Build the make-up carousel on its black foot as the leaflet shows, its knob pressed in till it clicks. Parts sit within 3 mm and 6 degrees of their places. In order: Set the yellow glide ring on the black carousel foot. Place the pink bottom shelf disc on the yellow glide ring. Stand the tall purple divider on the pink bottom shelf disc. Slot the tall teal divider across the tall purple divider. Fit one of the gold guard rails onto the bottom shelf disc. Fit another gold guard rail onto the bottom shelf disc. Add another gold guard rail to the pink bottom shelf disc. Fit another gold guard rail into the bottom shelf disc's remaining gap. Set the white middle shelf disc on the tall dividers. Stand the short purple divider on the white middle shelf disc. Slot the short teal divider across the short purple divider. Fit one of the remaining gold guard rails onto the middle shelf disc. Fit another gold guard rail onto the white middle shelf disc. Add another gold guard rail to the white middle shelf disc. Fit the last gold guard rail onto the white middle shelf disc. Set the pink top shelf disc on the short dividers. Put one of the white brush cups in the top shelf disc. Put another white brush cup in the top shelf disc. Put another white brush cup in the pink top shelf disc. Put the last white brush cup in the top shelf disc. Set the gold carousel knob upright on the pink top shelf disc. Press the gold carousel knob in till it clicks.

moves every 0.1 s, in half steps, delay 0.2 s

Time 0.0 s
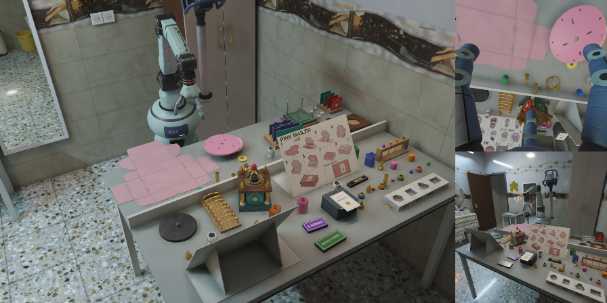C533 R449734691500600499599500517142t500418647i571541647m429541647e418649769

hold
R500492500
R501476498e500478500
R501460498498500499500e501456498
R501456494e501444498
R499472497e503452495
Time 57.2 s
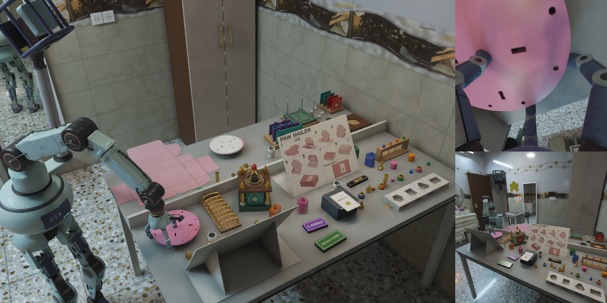C533 R423807551506600508441510420104t500435646i550528647m450528646e358689568

Rt500495499i503501500m497501500
R502502501t500493499i504502500m495502500
Rt500495500i506504500m493504500
Rt500499501m496503500
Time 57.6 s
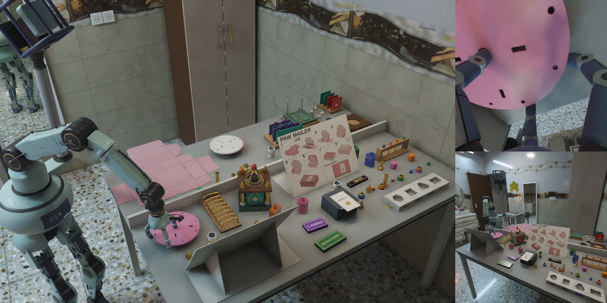C533 R423807550506600508441510420107t500434646i552529647m448529647e358689568

Rt500502501
Rt500504501i501501500
Rt500505501
Rt500505501
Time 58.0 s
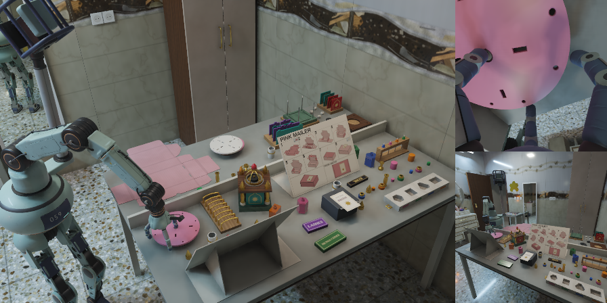C533 R423807551506599508441510420119t500430646i557533647m443532647e358689568

Rt500505501
Rt500504500
Rt500504500
Rt500504500
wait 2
R500476500
R497450498t500507500i495497500m505497500
R486424492497490501500t500511500i490494500m511494500
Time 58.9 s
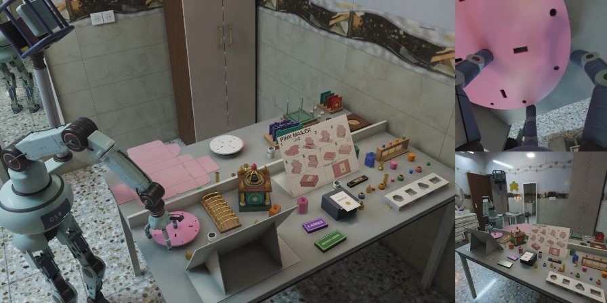C533 R423807551506599508441510420115t500434646i557533647m443532647e358689568

R469412482497478501500i490494500
R443420466496462500500t500506500i490494500m511494500
R423434453494446499500t500504500i489494500m511494500
R413452447493440501500t500504500i489494500m510494500
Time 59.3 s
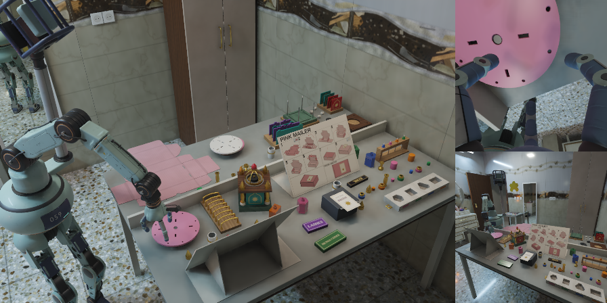C533 R420792549505600507448509415096t500445647i549528647m452528647e352678569

R411464446494438503500t500506500i489494500m510494500
R418474450495444504500t500508500i489494500m510494500
R427480455495450504500t500512500i489494500m511494500
R437484460496456503500t500512500i489494500m511494500
